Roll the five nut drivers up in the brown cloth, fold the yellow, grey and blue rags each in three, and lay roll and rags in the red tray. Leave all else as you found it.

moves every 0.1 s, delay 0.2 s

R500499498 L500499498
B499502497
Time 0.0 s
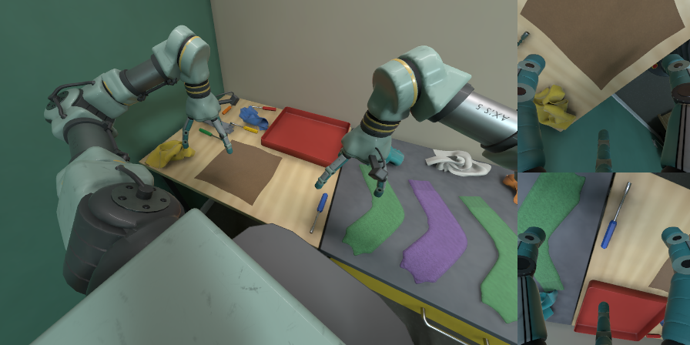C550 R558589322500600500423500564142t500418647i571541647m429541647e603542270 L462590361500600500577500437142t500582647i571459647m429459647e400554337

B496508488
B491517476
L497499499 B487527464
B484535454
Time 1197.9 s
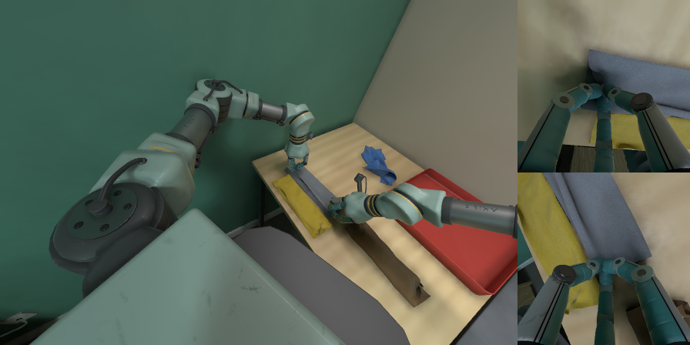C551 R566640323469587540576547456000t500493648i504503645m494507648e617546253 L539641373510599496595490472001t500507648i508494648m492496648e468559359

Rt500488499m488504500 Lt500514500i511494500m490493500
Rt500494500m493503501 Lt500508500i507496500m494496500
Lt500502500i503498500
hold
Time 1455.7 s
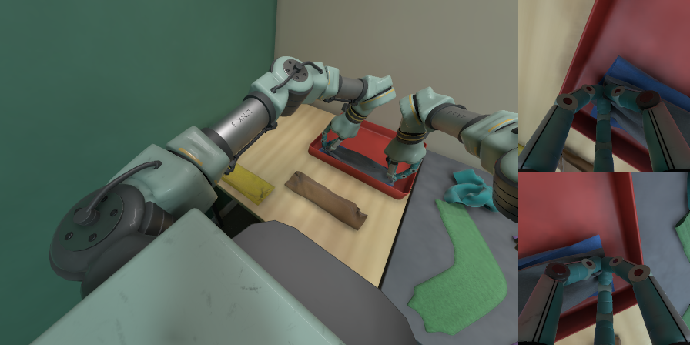C550 R610610337526596486503485401000t500490646i504500646m495505647e585539276 L564610376479596520594514531002t500510647i505496648m492495647e510539341

R500499497t500490499i509508499m491503498 Lt500509499i507497497m494497498
Rt500482501i520514501m480509500 L498499499t500519500i519490499m484491500
Rt500480502i521514502m479510501 Lt500520501i522489500m482490501
Rt500483502m485508502 Li517491501
Rt500488501m492505501 Lt500507500i508496500m493496500
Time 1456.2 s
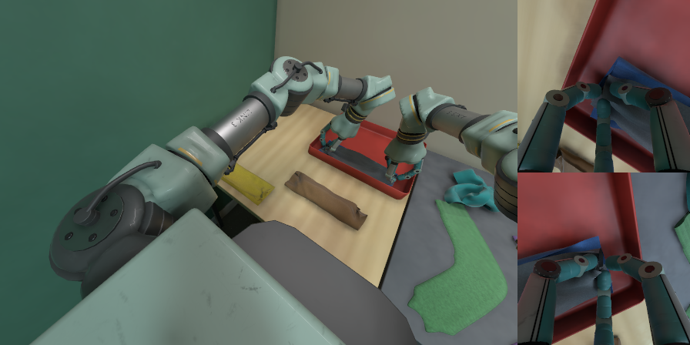C550 R611610337526596486503485401021t500479646i515508645m485509645e586539276 L563610376479596520594514531022t500522646i514491646m484491646e510539341

Rt500492500m495503500
L500499499
Rt500497500i498499500m500500499
R500500497t500505499i492496497m508495498 L499499499t500499500i497502499m503502499
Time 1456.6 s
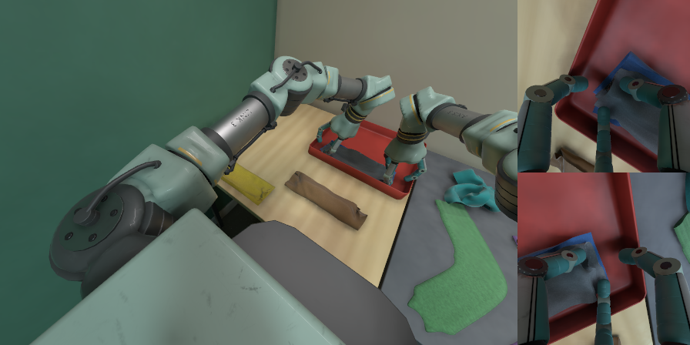C550 R611610337526596486503485401047t500466646i526515647m473515646e586538276 L563610376479596520594514531045t500531646i526485646m474485646e510539341

Rt500511498i486493495m514492496 L498498499t500494499i492504498m508504498
R501499497t500514497i484491493m517490494 L498498500t500491498i488507496m512507496
Rt500511497 L498498500t500491497i489506496m511506496
R501498497t500505499i496498499m505497499 Lt500495499i495503499m505503499
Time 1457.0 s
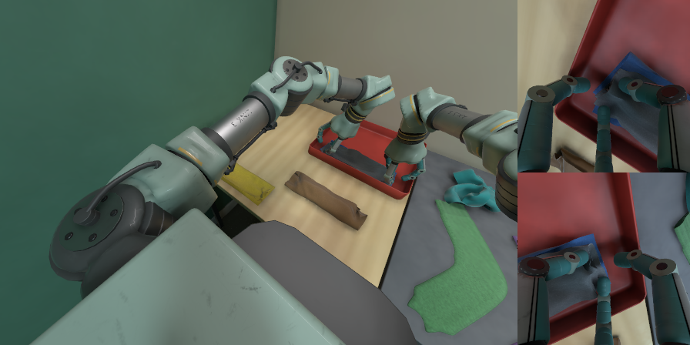C550 R611610337526596486503485401029t500473645i517510643m482511644e586538276 L563610376479596520594514531037t500528646i522487645m478487645e510539341

Rt500500501i502501502m499501502 L498498499t500499501i500500501m500500501
R500498496t500498502i505503504m496502503 L498498499t500501501i503498502m497498502
R501498496t500497502i505503504m496502503 Lt500501501m497499502
Rt500498502m496502503 L498498499t500501501i502499502m498499502
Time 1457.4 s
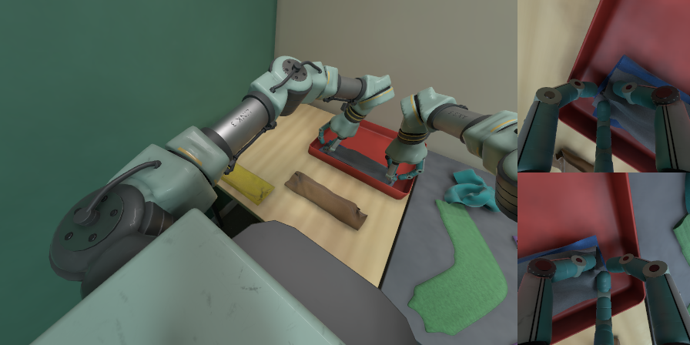C550 R611610337526596486503485401015t500480644i511506642m489507642e586539276 L563610377479596520594514531022t500522645i515491644m485491644e510539341

Rt500498501i503501502m497502502 L498498499t500501501i502499501m498499501
R500499497t500499501 L498498500t500501501i502499501m499499501
hold
R500499497i501501501m499501501 L498499499
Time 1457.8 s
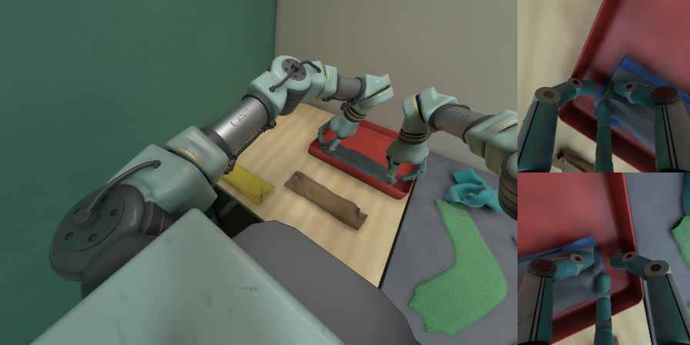C550 R612610337526596486503485401023t500477645i515509645m485509645e586538276 L563610377479596520594514531027t500523646i518490645m482490645e510538341

Rm499501501
Lm499500500
L499498499
hold
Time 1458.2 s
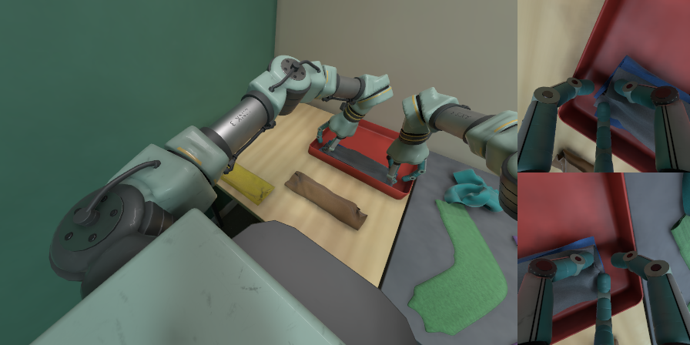C550 R612610336526596486503485401025t500477646i517510646m483510646e587538276 L562610377479596520594514531029t500523646i519489646m481489646e509538341

hold
hold
Rm499500500
hold
hold
R499499497
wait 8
R499498497499500498500t500499500i501501500 L499499498501500501500t500501501i501499501m499499501
R499498497497501495500t500496501i505503501m496503501 L499498498502500503500t500504501i504498501m497498501
R499499497500500500500t500493501i509505501m491505501 L499498498500500500500t500507500i507496501m493496501
Rt500492500i510506500m490506500 L499498499t500508500i508496500m493495500
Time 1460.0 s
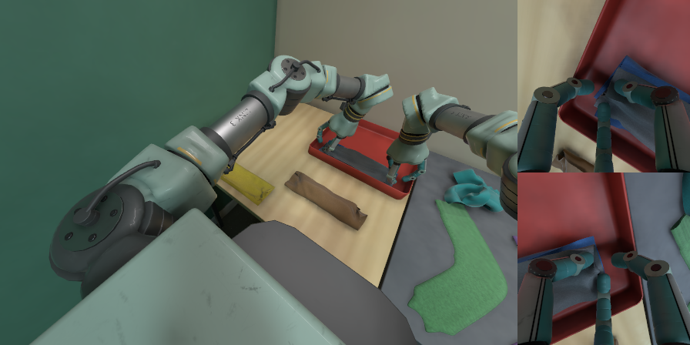C550 R612610336526595486503484401025t500477646i517510646m483510646e587538276 L562610377479596521594514531030t500524646i519489646m481489646e509538341

R501499497t500493500 Lt500506500
Rt500494500i507504500m496502500 Li506497501m497498500
Rt500496501i507505501 Lt500501500i506496501
Rt500497501i508505502 Li506496502
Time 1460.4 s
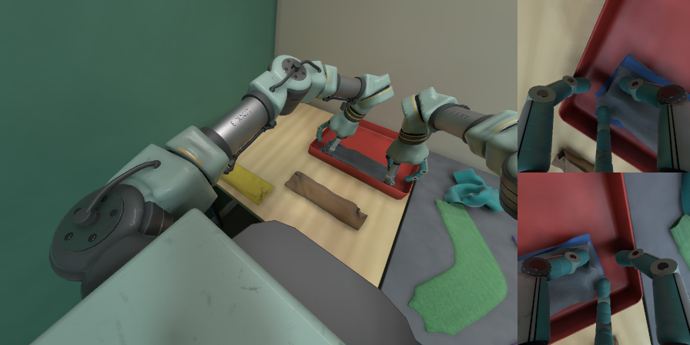C550 R612610336526595486503484401041t500470646i522513645m474515646e587538276 L563610377479596520594514531043t500531647i524487645m474485647e510538341

Ri509505502 Li507496502
R501498497i509506502 L498497500i507496502
R501494497501501501500i510506502 L498494500500500499500i508495502
R501491496501501502500 L497491500499500498500i508495502
R501489496502501502500t500500501i509506502 L497489500i508495502
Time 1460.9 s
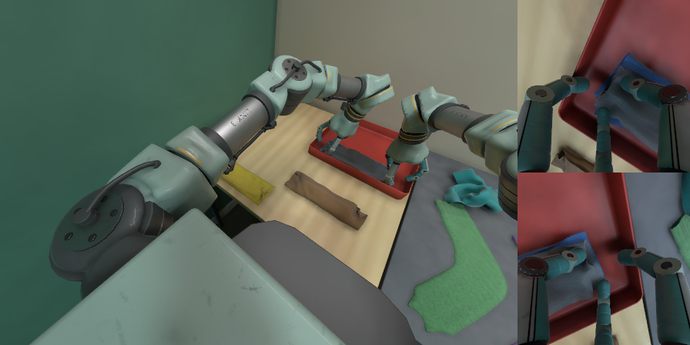C550 R612609336526595486503484401046t500467647i525514645m473516647e586538276 L563609377479596520594514531046t500532647i525486646m473484647e510538341

R500488496502502502500t500502500i508506502 L497488499498500498500
R500487496503503503500i507506502 L497488498498500498500i507496501
R497486495503506504500i505505502 L496487497497501497500
R494486495504509505500i499500500 L494486496496501497500i501500500
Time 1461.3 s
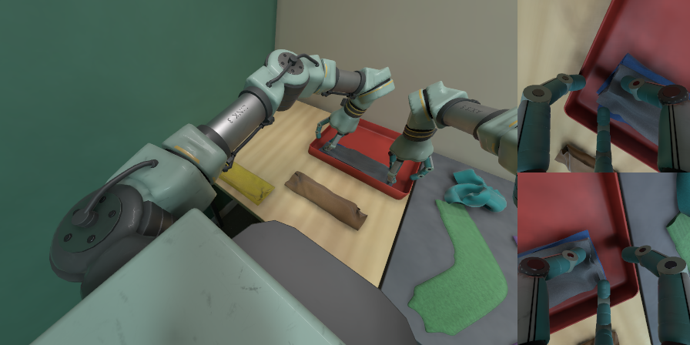C550 R612606336524596487502486401051t500467647i531517647m473516647e588535274 L562606377481596519594513530050t500532647i530483647m473484647e508536342

R491484495505511506500i495497499 L493484495496502496500i496502499
R490484494506512506500i494496499 L492484494495502496500i495503499
R489484493506512507500 L493484493495502495500
R489484493506513507500 L493484493495502495500
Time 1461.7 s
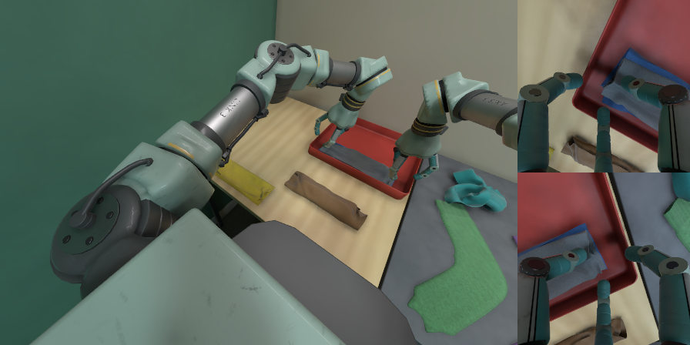C550 R610601335516598490492491401051t500468647i531519647m473516647e591532272 L560601377485598515595510528051t500532647i531482647m473484647e503533344

R490485494506512506500i499499500 L493485494496502496500i498501500
R491488495505510505500 L494487495496502497500
R494491496503507504500 L495491496
hold
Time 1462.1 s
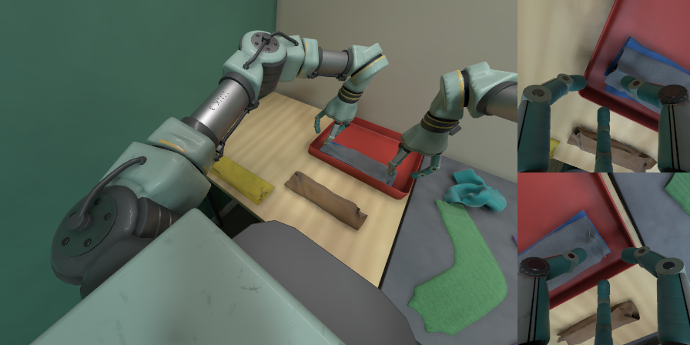C550 R606596334508600496477498403048t500468647i528517647m473516647e596527267 L558596375491599509597506525048t500532647i528484647m473484647e497530347

L499498498500500499500
hold
hold
hold
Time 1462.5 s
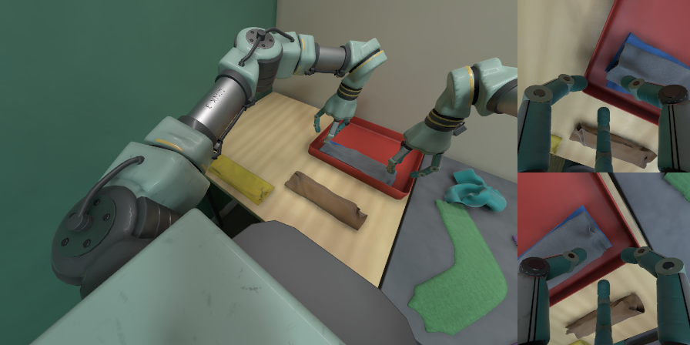C550 R605595333505600497473499404048t500468647i528516647m473516647e598526265 L558595374493599508597505525048t500532647i527484647m473484647e495529348

hold
hold
R500499499
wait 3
L499498498 B500500502
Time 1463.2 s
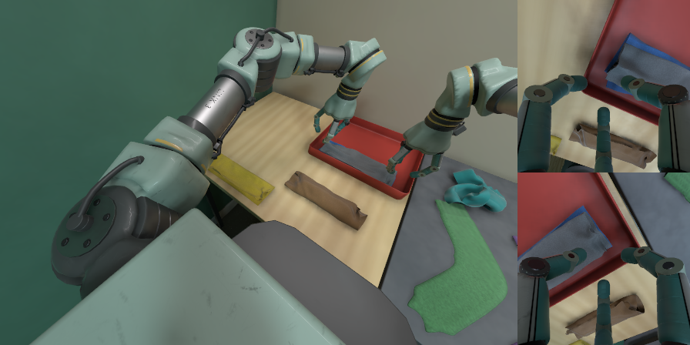C550 R605595334505600497473499404048t500468647i528516647m473516647e598526265 L558595374493599508597505525048t500532647i527484647m473484647e494529348

B500500512
B500500529
B500500546
B500500558
B500500563
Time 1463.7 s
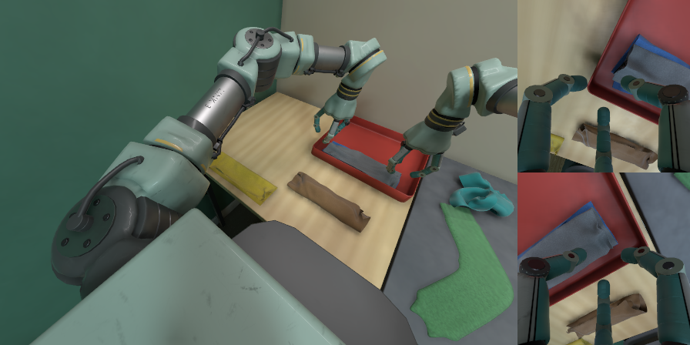C550 R603595335504600497474499403048t500468647i528516647m473516647e597526267 L555595375492599508596505526048t500532647i527484647m473484647e492528348

B500500559
B500500548
B500500530
hold
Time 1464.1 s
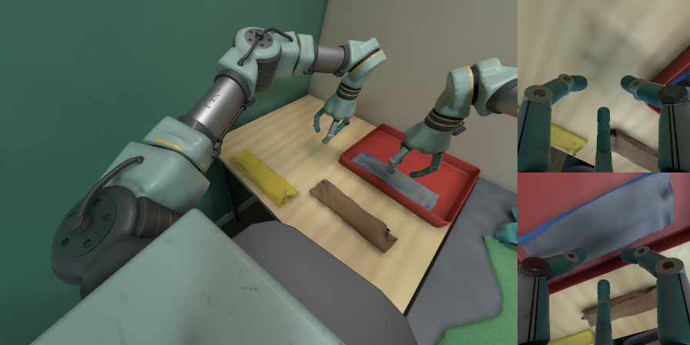C551 R605599336505600497474498403048t500468647i528516647m473516647e600530267 L558599376493599508596505526048t500532647i527484647m473484647e495533348

hold
hold
hold
hold
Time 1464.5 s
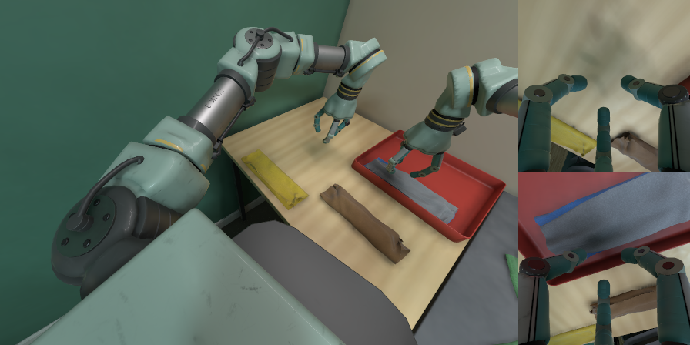C551 R607598335505600497474498403048t500468647i528516647m473516647e602529266 L560598375493599508596505526048t500532647i527484647m473484647e497532348

R494498498t500499500m499501500 L494499499t500501500i501499500m499499500
R488498496 L490498498
R479498494501501500500 L483498498501501500500
R472498493501502501500 L477498498501502501500m499500500
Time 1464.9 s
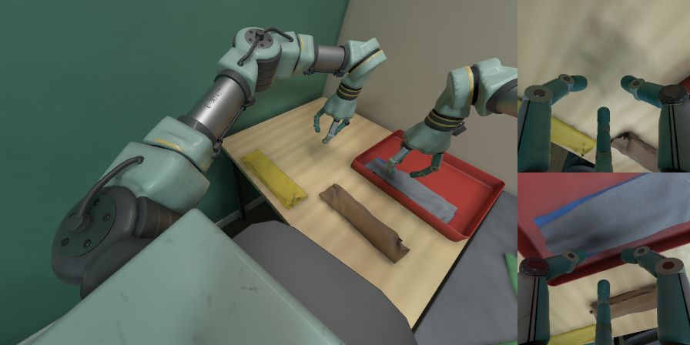C551 R607598336505600497475498403048t500468647i528516647m472516647e602529267 L559598375493599508596505526048t500532647i527484647m473484647e496532348

R466498493 L472499498501502501500
R465498493500502501500 L471499498501502501500
R464499493500502501500 L471499498
R464499493500502501500 L471499499500502501500
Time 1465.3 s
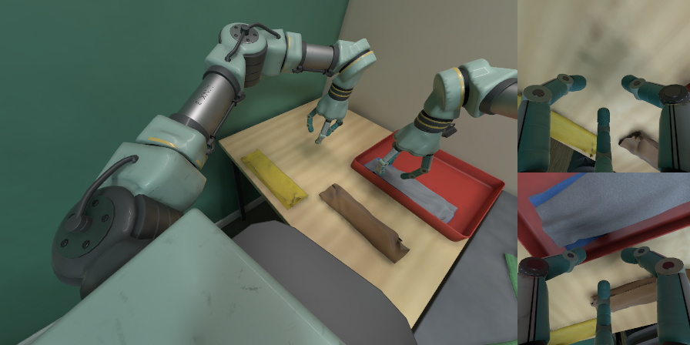C551 R598598334504600498473499404050t500467647i528516647m472517647e602527265 L552598375492599509597505525050t500533647i528483647m472483647e488530351

R464499493501502501500 L471499499500502501500
R465498493501502501500 L471499499501502501500
R465498492501502501500 L471498498501502501500
R465498493500502501500 L471498498501502501500
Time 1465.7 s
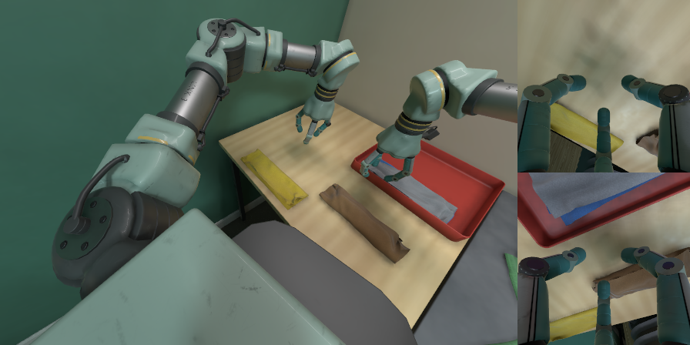C551 R585598332503600498471499404050t500467647i528516647m472517647e601525266 L541598375492599510597506522050t500533647i528483647m471484647e478529353

R465498492500502501500 L472498498
R465498493501502501500 L472499498501502501500
R465498493501502501500 L471499498
R465499493501502501500 L471499498501502501500
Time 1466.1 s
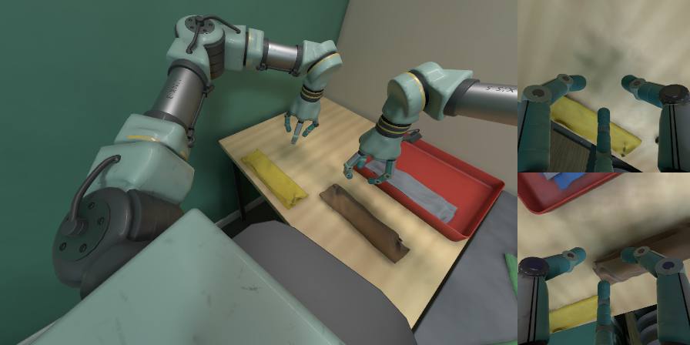C551 R572598330502600499468499405050t500467647i528516647m472517647e599524267 L531598375491599511598506520050t500533647i528483647m471484647e468528354

R465498493500502501500 L471499498501502501500
R465499492500502501500 L472499498
R465499492500502501500 L471499497500502501500
R466500492501502501500 L471500497500502501500
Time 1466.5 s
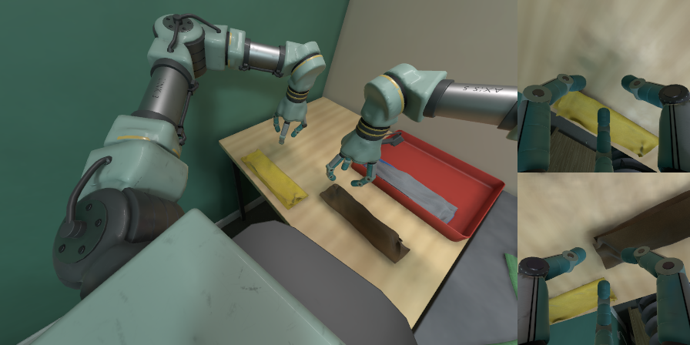C551 R560598327501600500466500406050t500467647i528516647m472517647e596523269 L521598374491599513598507518050t500533647i528483647m471484647e458528354

R469502492 L473501497
R474503492 L475503496501501501500
R478505492 L478504495
R481506493 L479505494
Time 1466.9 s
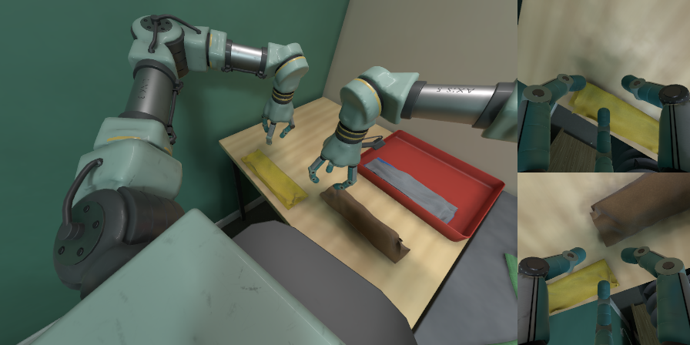C551 R548598325501600500464500407050t500467647i528516647m472517647e591523272 L510599374490599513598508516050t500533647i528483647m471484647e448528353

R483508492 L480506494
R484509492 L480507494
R485509492500501500500 L481508493
R485509492 L481508493
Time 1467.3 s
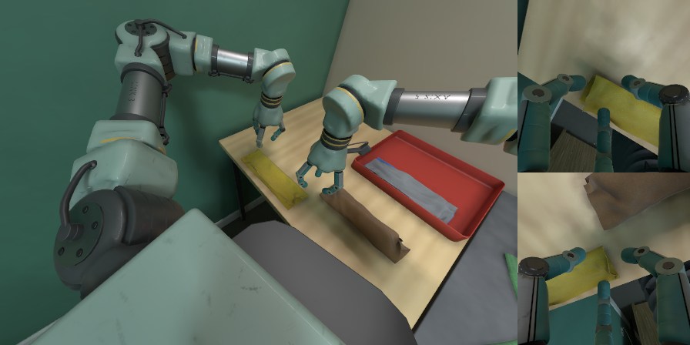C551 R540601323501600500464500407050t500467647i528516647m472517647e588524274 L503601372490598514598508515050t500533647i528483647m471484647e440530352

R486509492 L481508493
R486509492 L481507493
R488507493 L484506494
R490505494 L487504495
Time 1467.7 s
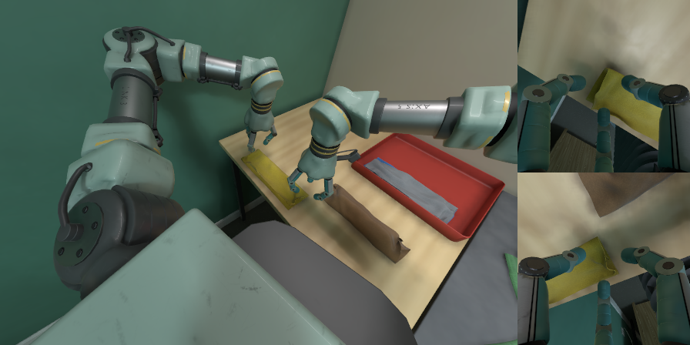C551 R535604320501600500463500407050t500467647i528516647m472517647e586526276 L496605370490598514598508515050t500533647i528483647m471484647e434533351

R494503496 L492502496
R497501497
hold
hold
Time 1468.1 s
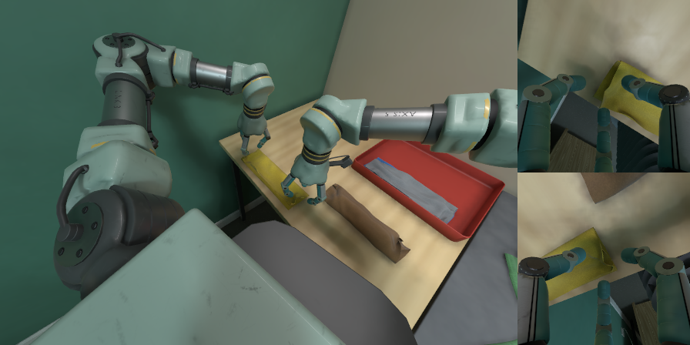C551 R531607318501600500463500407050t500467647i528516647m472517647e585528278 L491607369490599514598508515050t500533647i528483647m471484647e429534350

hold
hold
R501498499
L501499500
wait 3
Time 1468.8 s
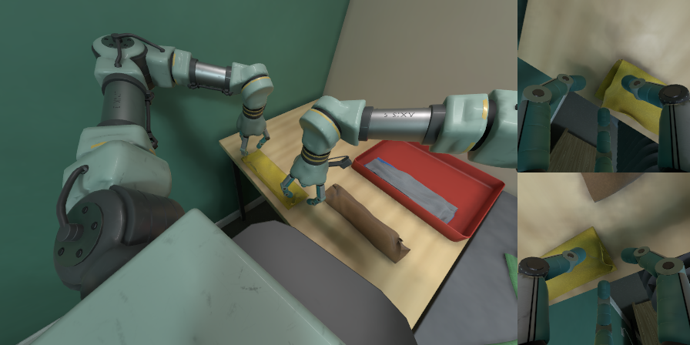C551 R531607318501600500463500407050t500467647i528516647m472517647e585528278 L491607369489598514598508515050t500533647i528483647m471484647e429535350

hold
R500500498500499500500t500496500i504502500m496502500 L499499499500501500500t500504500i504498500m497498500
R500502497 L499501500500503500500
R500505495500498500500 L499503500500504500500m497498500
R500505495 L499504501500505500500
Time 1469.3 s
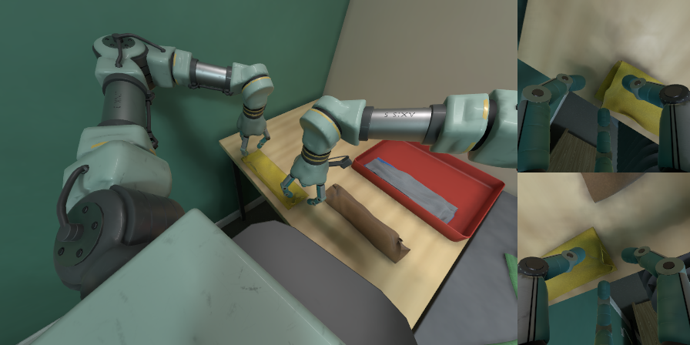C551 R531607318501600500463500407053t500465647i530517647m470517647e585528278 L491607369490599514599508515053t500535647i530483647m470483647e429535350

R500506495501498500500 L499504501500505500500
R500505495501498501500 L500503502500505500500
R500506494500498501500 L500503501500505500500
R500505494500498500500 L499504501501505500500
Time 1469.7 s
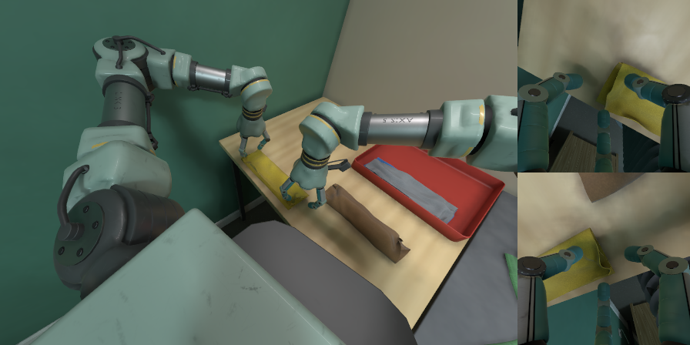C551 R531609317501600500465501406058t500463647i532518647m468519647e585529278 L490609370490599514599508509058t500537647i532481647m468481647e428535350

R499506495500498500500 L499505501501504500500
R499506496 L499505501500504500500
R500506497500499500500 L499505500
R500506497500499500500 L500505500500502500500
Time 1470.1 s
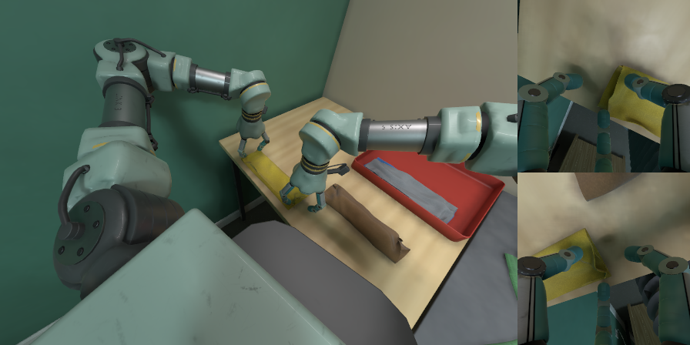C551 R531612316500600500468500405058t500463647i532518647m468519647e586530278 L490611371491598515600508503058t500537647i532481647m468481647e428536350

R500506497 L500505500
R500506497 L500505499
R500505498 L500505499
R500504499 L500504498
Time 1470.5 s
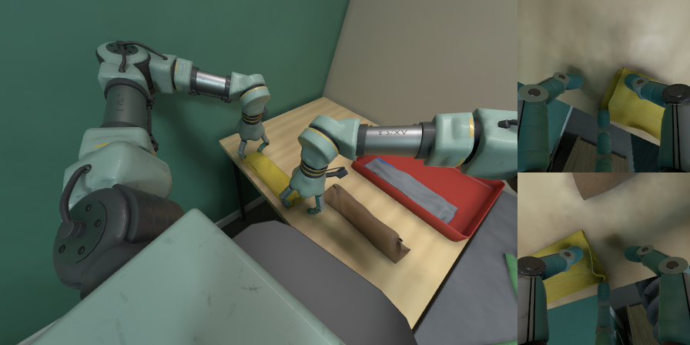C551 R531615315500600500469500405058t500463647i532518647m468519647e586532278 L490614371491599515600509501058t500537647i532481647m468481647e428537350

hold
hold
hold
Rt500505500i496497500m504498500 Lt500496500i496502500m504503500
R499500500i495497500 L500500498t500495500i495503500m505503500
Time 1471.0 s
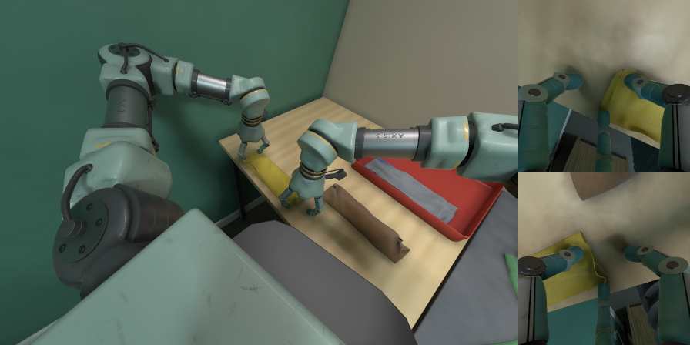C551 R531616315500600500469500405058t500463647i532518647m468519647e586533278 L490615371492599515600508501058t500537647i532481647m468481647e428538350

Rt500506500i495497500m504497500 L501500497t500495500
R499500500t500506500i495497500m504497500 Lt500495500i495503500m505503500
R499500500t500506500i495497500m504497500 L501499497t500495500i495503500m505503500
R499500500t500506500i495497500m505498500 L501499497t500495500i495503500m505503500
